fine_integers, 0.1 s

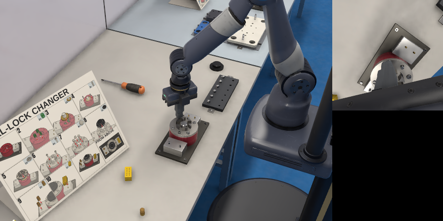R 402 167 83, 0 -1 -100, -65 -76 0, 0. Base. Camera 5 1190 1069, 30 -69 -66, -91 -40 0
40214,16728,8301,29423,-10852,40,0,0,0,0

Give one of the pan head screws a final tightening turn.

40170,16764,8100,29420,-10858,37,0,-1,6,3
